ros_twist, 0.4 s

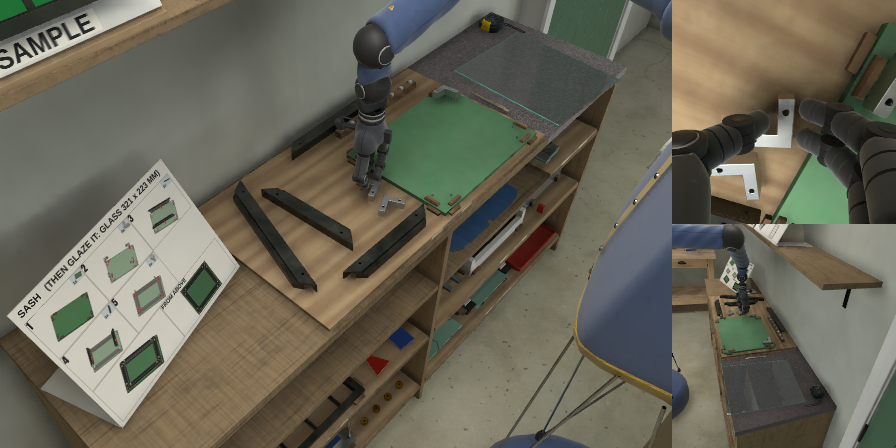R 734 -206 50, 1 0 -100, 17 -99 0, 25, tips 0 -25 177, 15 23 178, -15 23 178. Base. Camera 163 823 1124, 37 -58 -73, -84 -54 0

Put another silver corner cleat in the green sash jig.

twist: {linear: {x: 0.000, y: -0.002, z: -0.016}, angular: {x: 0.00, y: 0.00, z: 0.00}}
gripper: {position: 0.025}
thumb: {thumb_x: 0.000, thumb_y: 0.000, thumb_z: 0.000}
index: {index_x: 0.000, index_y: 0.000, index_z: 0.000}
middle: {middle_x: 0.000, middle_y: 0.000, middle_z: 0.000}
cmd_vel: {linear: {x: 0.000, y: 0.000}, angular: {z: 0.000}}
